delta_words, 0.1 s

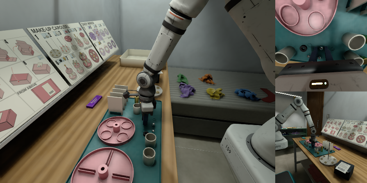R 44 452 511, 0 100 0, -11 0 99, 23. Camera 483, 1 50 87, 100 -2 0

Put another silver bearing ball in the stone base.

R down 8 tipaway 0
